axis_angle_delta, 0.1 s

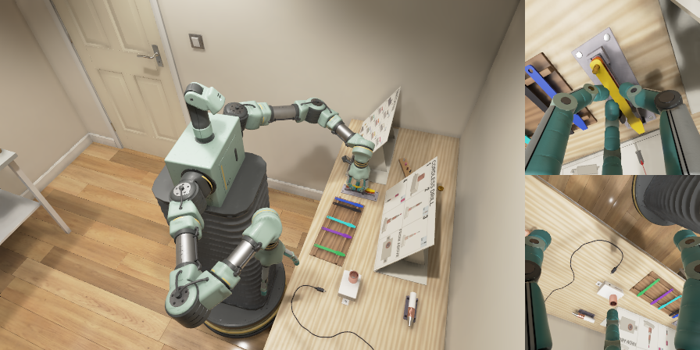R 343 -302 1067, 0 0 -100, 0 100 0, 142, tips 0 -82 147, 71 41 147, -71 41 147. L 556 301 841, 0 0 -100, 8 100 0, 13, tips 0 17 147, 10 -7 147, -11 -7 146. Base. Camera 560 -822 2101, -26 63 -73, 95 30 -8

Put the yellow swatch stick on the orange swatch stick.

right position: 0.0 0.0 0.0; rotation: -0.63 -0.77 -0.01 0.1
left position: 0.0 0.0 -0.5; rotation: 0.10 -0.99 0.07 0.1; gripper: 0.0; thumb: 0.0 -0.4 -0.2; index: -0.2 0.3 -0.1; middle: 0.1 0.2 -0.1
base: 0.0 0.0 0.0
